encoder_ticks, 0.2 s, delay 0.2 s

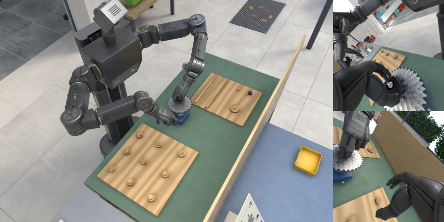R joints 100 47 -91 112 -98 60 -151, 513 -91 212, -1 0 -100, 76 65 0, 60, tips 12 3 105, 20 76 105, 5 76 105, -8 34 55, -18 33 50. L joints 108 49 -108 110 127 -56 -50, 439 98 174, 0 1 -100, 14 99 1, 48, tips 13 -9 105, 20 -69 105, 5 -70 106, -9 -34 55, -18 -33 50. Torso joints 717. Base. Camera 1067 -626 1259, -45 44 -78, 74 67 -4
3188,2584,1016,3323,935,2735,328,60,12,3,105,20,76,105,5,76,105,-8,34,55,-18,33,50,3278,2600,819,3294,3495,1416,1481,48,13,-9,105,20,-69,105,5,-70,106,-9,-34,55,-18,-33,50,717,0,0,2048

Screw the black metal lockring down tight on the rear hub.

3188,2582,1016,3321,936,2735,327,59,13,4,105,20,76,105,5,76,105,-8,34,55,-18,33,49,3454,2625,653,3527,2937,1581,2511,48,13,-9,105,20,-69,105,5,-70,106,-9,-34,55,-17,-33,50,716,0,0,2048
